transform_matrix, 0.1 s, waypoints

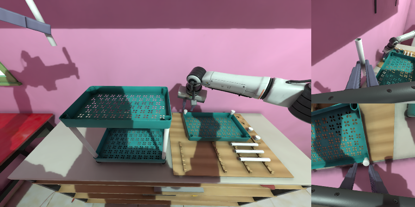R 626 -196 95, 32 -13 -94, 36 93 -1, 36. L 522 318 496, 57 -71 -42, -78 -63 0, 13. Base. Head 0 40. Camera 155 1 518, 77 0 -64, 0 -100 0
right matrix: -0.877 0.356 0.324 0.626 0.331 0.935 -0.129 -0.196 -0.349 -0.006 -0.937 0.095; gripper: 0.036
left matrix: 0.266 -0.777 0.571 0.522 -0.323 -0.629 -0.707 0.318 0.908 0.004 -0.418 0.496; gripper: 0.013
base: 0.000 0.000 0.000
head: 0.001 0.691

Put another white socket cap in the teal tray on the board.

right matrix: -0.876 0.358 0.323 0.618 0.334 0.934 -0.131 -0.221 -0.348 -0.007 -0.937 0.098
left matrix: 0.266 -0.777 0.571 0.522 -0.323 -0.630 -0.706 0.317 0.908 0.003 -0.419 0.495; gripper: 0.000
base: 0.000 0.000 -0.001
